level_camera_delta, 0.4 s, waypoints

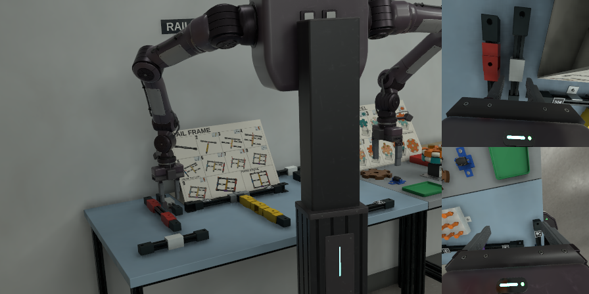R 572 451 1728, 0 100 0, 35 0 -94, 110. L -221 554 1742, 0 100 0, 90 0 43, 46. Base. Camera 602, -1 21 98, 100 6 0

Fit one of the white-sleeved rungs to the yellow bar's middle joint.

R500500500501499500500 L500529501499500500500 B500500500
